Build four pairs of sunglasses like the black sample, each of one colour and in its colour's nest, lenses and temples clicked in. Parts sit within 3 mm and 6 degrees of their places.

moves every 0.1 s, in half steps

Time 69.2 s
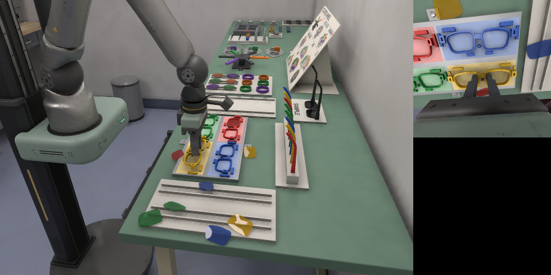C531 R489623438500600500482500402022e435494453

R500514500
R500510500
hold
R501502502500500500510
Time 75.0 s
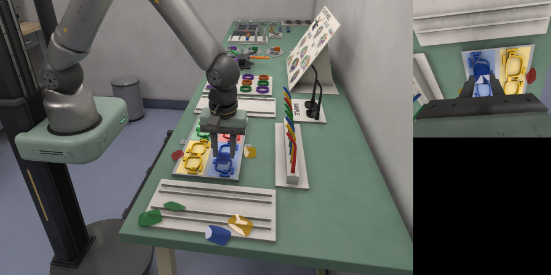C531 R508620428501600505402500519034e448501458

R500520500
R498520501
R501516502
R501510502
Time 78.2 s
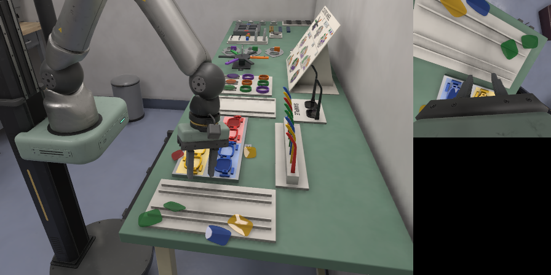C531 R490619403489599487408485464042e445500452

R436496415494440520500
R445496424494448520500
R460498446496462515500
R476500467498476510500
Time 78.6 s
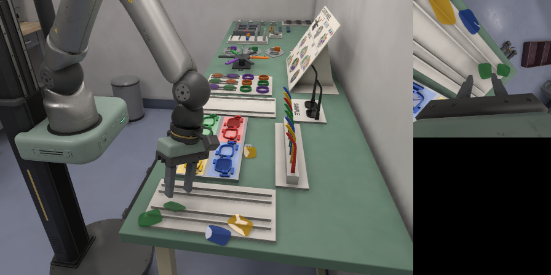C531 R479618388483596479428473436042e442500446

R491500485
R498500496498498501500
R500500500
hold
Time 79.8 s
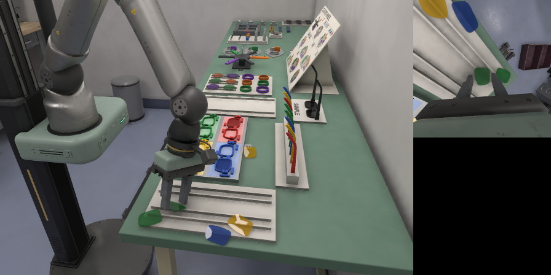C531 R477625386481596479431472434042e445503444

hold
hold
hold
R500500500500500500490
hold
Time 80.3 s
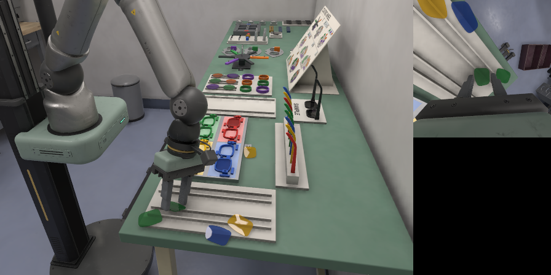C531 R477625386481596479431472434039e445503444

hold
hold
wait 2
R501488502
R501476506500502500500
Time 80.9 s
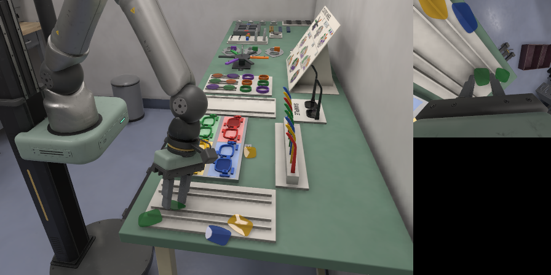C531 R477623386481596479430472434034e444502444

R505472531501508497500
R511474557504514494500
R515482581505522491500
R519494597507526490500
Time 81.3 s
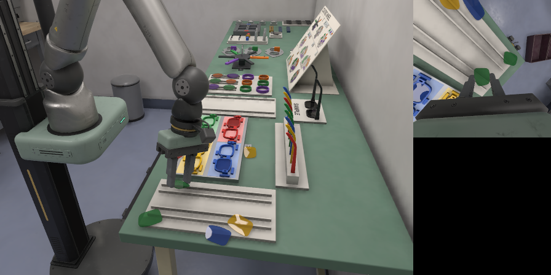C531 R480618398483597482423476441034e441498450

R520502605507528490500
R518502606508528490500
R518502606508528490500
R520502605509528491500
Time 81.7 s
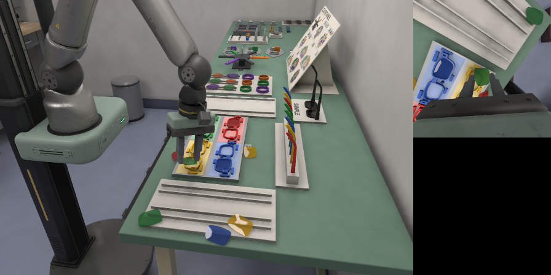C531 R485619424489599492409487461034e438494459

R520500605509528491500
R519500603510528493500
R518500606510528493500
R520502605510528493500
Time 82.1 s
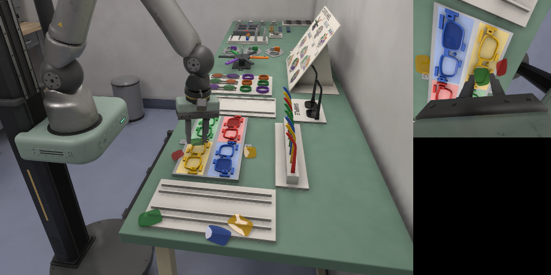C531 R489619448494600500402494481034e437492466

R519500603511526495500
R520500605511526495500
R520500605511528495500e497498521
R519500603511528495500
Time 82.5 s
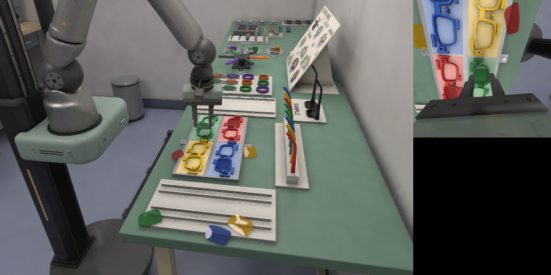C531 R494619472499600509400498502034e436492472

R518500595512526497500
R515500585510522498500
R512500559506516499500
R508500536504510498500
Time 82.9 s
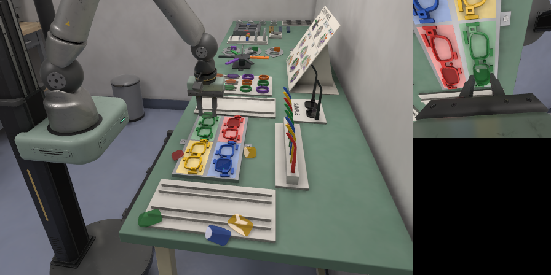C531 R497619488502599515402499517034e437492478

R503500516
R500500504502500499500
hold
hold
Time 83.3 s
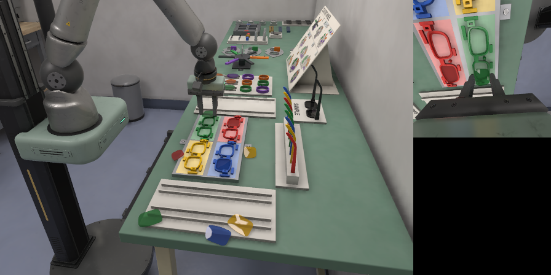C531 R497619489503599516402500518034e437492478

R500508496
R501516493
R500520496500502500500
R500518500
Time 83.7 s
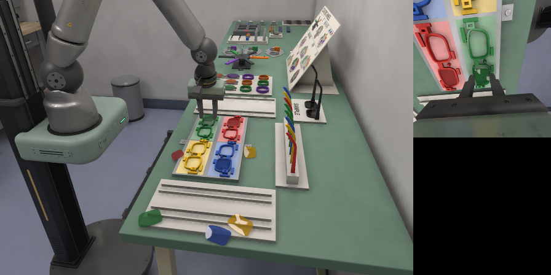C531 R497622488503599516402500519034e439493478

R500514500
R502510499
hold
R501502502502500499505
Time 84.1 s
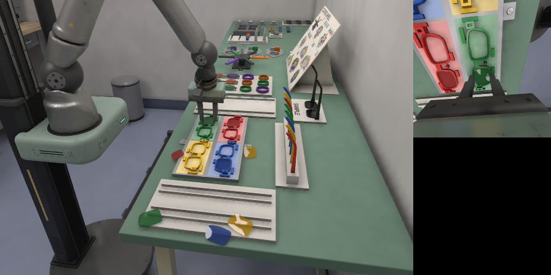C531 R498624488503599516402500519034e441494478

hold
hold
hold
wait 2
R500496500
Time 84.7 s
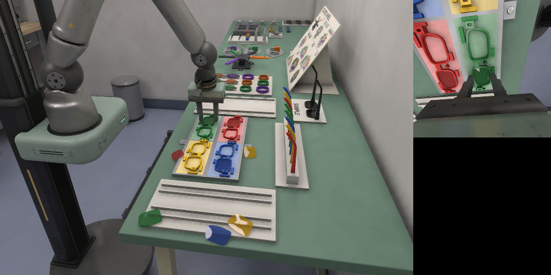C531 R497624488503599516402500519039e441494477

R500494500498500501500
R500496500490500502500
R500500500481500502469
R501502502479498503500
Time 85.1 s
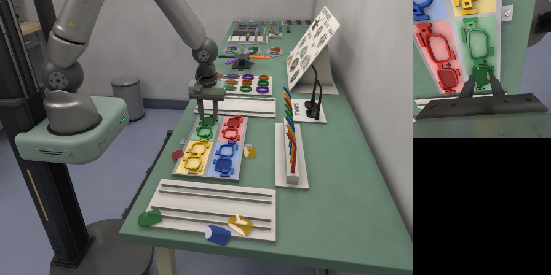C531 R497623489502600507402500519019e440494481

R500504500481498502500
R500506500487500501500
R500506500
R500508500
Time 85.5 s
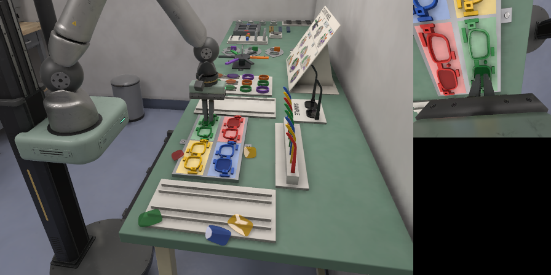C531 R498625488501600500402501519007e441495487

R500512500
R498514501
R498518501
R498522501
R498524501
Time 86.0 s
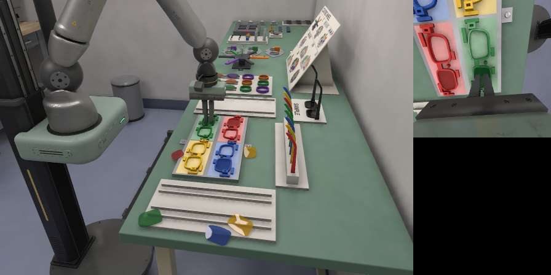C531 R498625488501600500402501519007e441495487

hold
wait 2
R498510501
R501498497
R514482478501498502500
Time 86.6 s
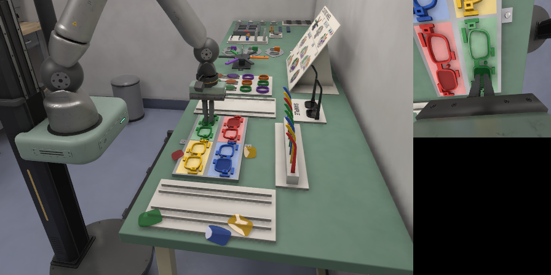C531 R498625488500600500402500518007e441495487

R529468453500498500535
R542476430500496500500
R553490418500494500500
R556500412500496500500
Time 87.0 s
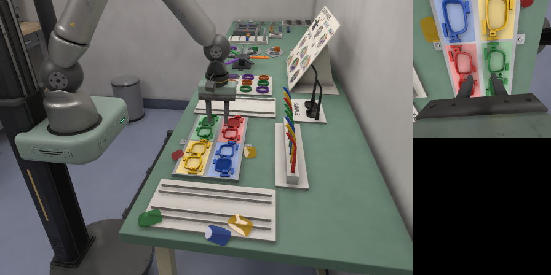C531 R505620476500600500401500516042e444496480

R556502410500496500500
R556502410500494500500
R556502412500494500500
R551502419499496498500
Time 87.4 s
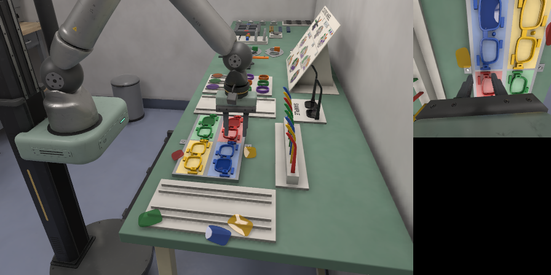C531 R519620454500600500401500511042e453503471

R544502429499496498500
R531500448
R521500468
R509500487
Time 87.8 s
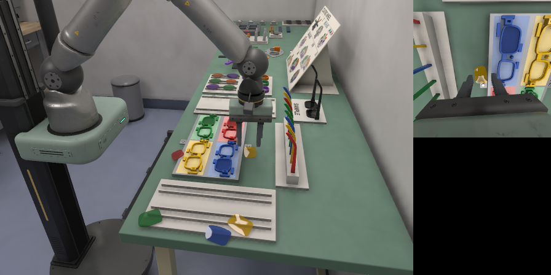C531 R526621442500600500400500510042e458507465

hold
hold
hold
R500502500500508500516
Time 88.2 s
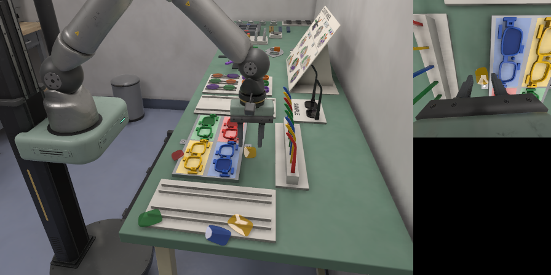C531 R526621441500600500401500510042e458508465

R501502502501520497500
R501500502503538492500
R501500502505556491500
R502500504507570490500
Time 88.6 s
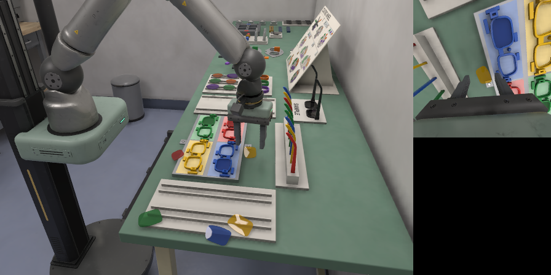C531 R527621442505600501407504537058e457507467

R502500504508576490500
R502500504510578489500
R502502504513578490500
R503500505515578489500e491490504
